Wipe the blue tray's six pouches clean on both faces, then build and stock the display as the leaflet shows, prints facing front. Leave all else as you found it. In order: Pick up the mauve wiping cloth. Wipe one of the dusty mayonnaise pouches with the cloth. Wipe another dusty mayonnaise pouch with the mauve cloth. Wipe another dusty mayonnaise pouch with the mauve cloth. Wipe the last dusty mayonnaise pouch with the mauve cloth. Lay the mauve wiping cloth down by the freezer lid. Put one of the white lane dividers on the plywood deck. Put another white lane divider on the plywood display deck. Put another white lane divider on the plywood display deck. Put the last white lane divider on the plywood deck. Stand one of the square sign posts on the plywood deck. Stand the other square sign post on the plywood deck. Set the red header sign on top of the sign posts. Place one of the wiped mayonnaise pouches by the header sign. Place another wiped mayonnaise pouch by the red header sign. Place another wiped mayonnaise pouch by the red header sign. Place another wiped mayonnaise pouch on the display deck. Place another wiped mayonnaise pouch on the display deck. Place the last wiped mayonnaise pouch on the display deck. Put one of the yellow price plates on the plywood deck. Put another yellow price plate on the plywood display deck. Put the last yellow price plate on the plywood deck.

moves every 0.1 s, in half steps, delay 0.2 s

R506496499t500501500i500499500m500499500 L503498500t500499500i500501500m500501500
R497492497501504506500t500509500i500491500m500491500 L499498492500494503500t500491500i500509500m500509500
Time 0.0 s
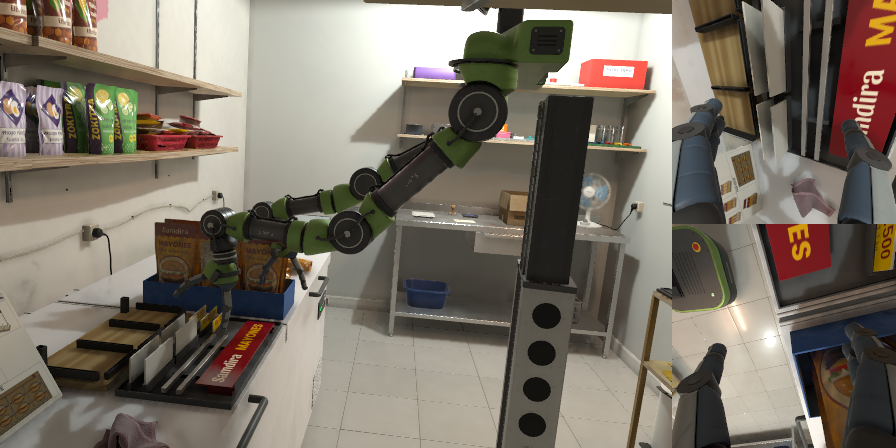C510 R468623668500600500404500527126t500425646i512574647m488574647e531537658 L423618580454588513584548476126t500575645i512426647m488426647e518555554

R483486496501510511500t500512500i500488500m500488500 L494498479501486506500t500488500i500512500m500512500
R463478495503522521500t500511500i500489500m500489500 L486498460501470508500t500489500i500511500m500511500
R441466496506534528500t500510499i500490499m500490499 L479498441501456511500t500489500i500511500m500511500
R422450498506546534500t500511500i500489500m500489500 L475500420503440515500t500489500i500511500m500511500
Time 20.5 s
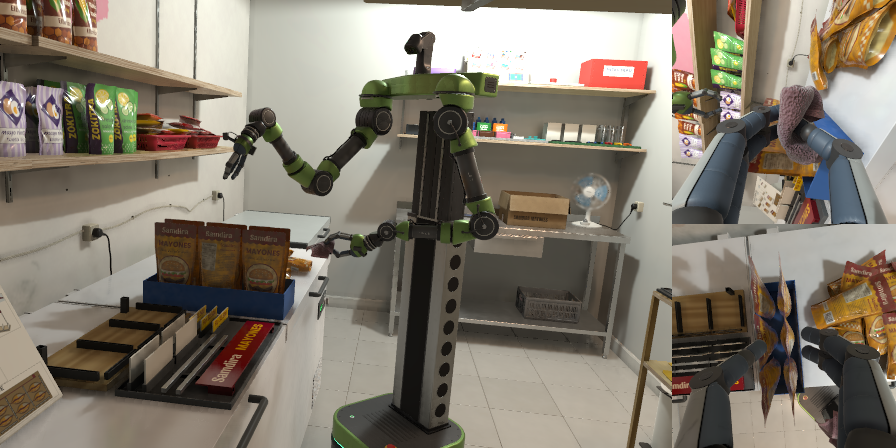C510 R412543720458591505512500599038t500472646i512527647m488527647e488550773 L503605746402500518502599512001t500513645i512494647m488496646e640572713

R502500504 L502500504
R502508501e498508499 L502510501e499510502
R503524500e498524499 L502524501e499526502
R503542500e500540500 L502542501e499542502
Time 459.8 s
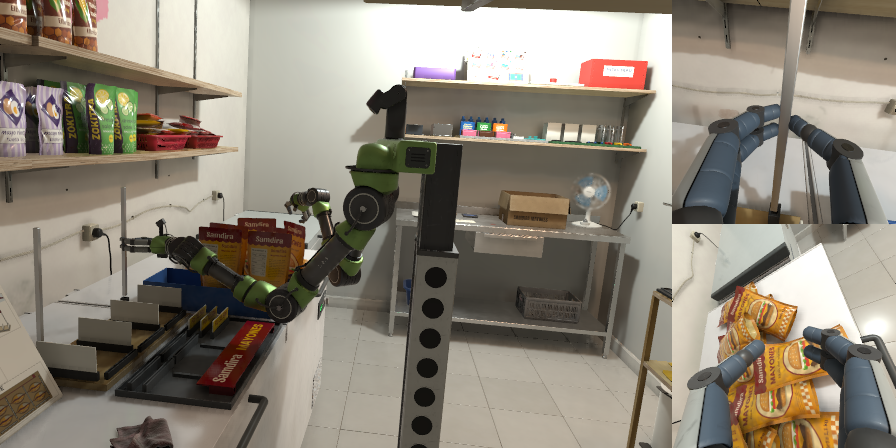C510 R465594836484563576589542483042t500470646i512529647m488529647e521632744 L342596663400500503503500600006t500512644i512489646m488489646e476623618

L503522500
hold
hold
hold
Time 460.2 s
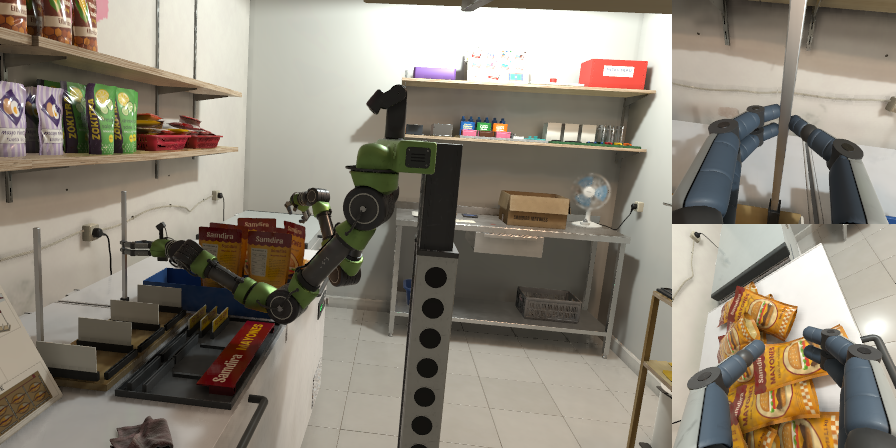C510 R465594836484563576589542483042t500470646i512529647m488529647e521632744 L343600663400500503503500600006t500512644i512489646m488489646e477624618

hold
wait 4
L503514497
L503530497
L504544495
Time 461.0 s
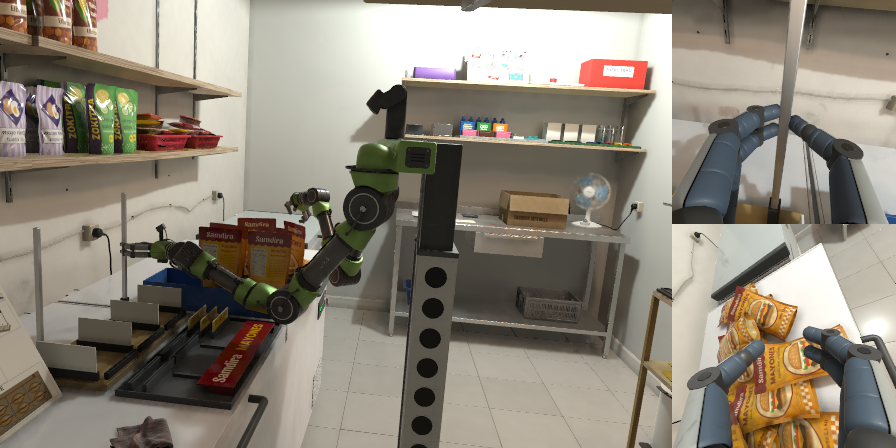C510 R465594836484563576589542483042t500470646i512529647m488529647e521632744 L342601663400500503503500600006t500512644i512489646m488489646e477624618

L504546495502500501500
L503542497
L503534497t500486494i500513494m500513495
Lt500495498i500505498m500504498
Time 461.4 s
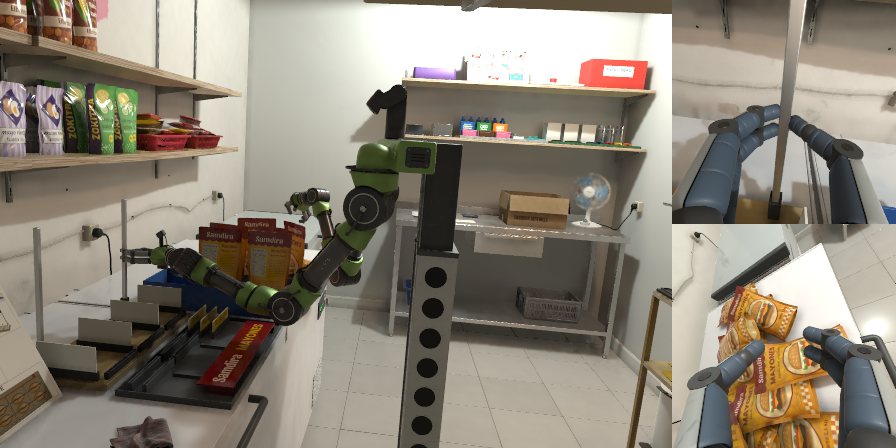C510 R465594836484563576589542483042t500470646i512529647m488529647e521632744 L343608663400500503503499600006t500512644i512489646m488489646e479625617

Lt500501500i500499500m500499500
Lt500502500i500498500m500498500
Lt500503500i500497500m500497500
Lt500504500i500496500m500496500
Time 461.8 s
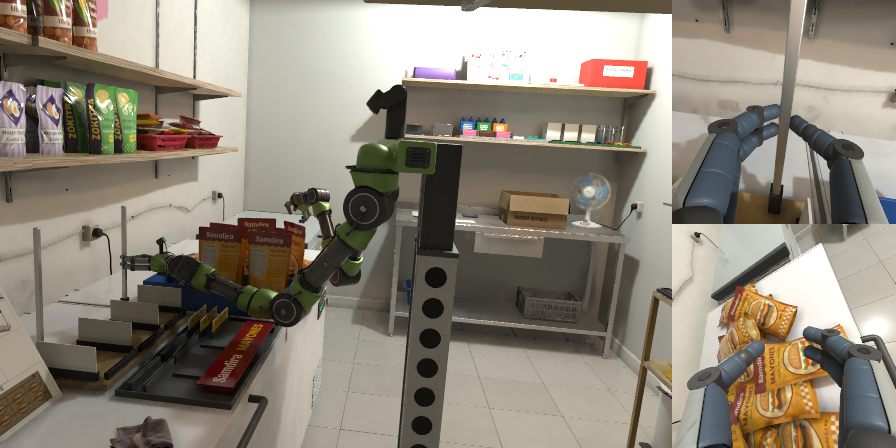C510 R465594836484563576589542483042t500470646i512529647m488529647e521632744 L343611663400500503503499600009t500514645i512488646m488488646e479626617

Lt500506500i500493500m500494500
Lt500504500
hold
Lt500501500
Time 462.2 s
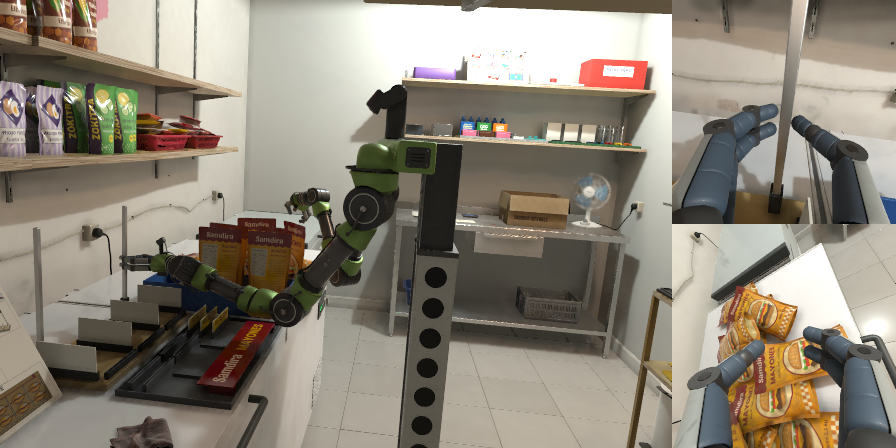C510 R465594836484563576589542483042t500470646i512529647m488529647e521632744 L343611663400500503503499600019t500519645i512483646m488483646e479626617

Lm500499500
Lt500501501
hold
hold
